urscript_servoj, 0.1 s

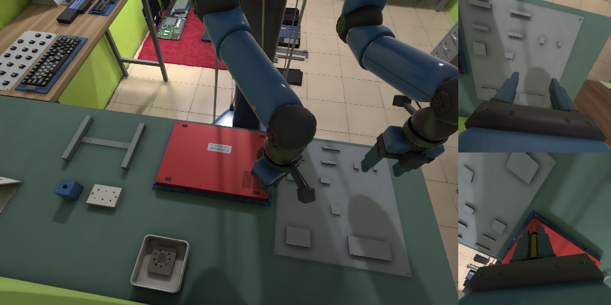R joints -33 34 55 0 -88 167, 542 82 99, 0 0 -100, 71 -70 0, 18. L joints 17 9 98 0 -108 -17, 473 337 136, 0 1 -100, 0 100 1, 63. Torso joints 788. Base. Camera 789 14 633, -51 -7 -86, -16 99 2
servoj([-0.5725, 0.5910, 0.9542, 0.0000, -1.5413, 2.9201]) # right
rq_move(207) # right
servoj([0.2965, 0.1656, 1.7186, -0.0042, -1.8790, -0.2995]) # left
rq_move(84) # left
set_torso([0.788])
set_base([0.000, 0.000, 0.0000])

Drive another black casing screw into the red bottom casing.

servoj([-0.5723, 0.5929, 0.9472, 0.0005, -1.5385, 2.9208]) # right
rq_move(254) # right
servoj([0.2964, 0.1666, 1.7171, -0.0042, -1.8789, -0.2995]) # left
set_base([0.000, 0.000, -0.0001])
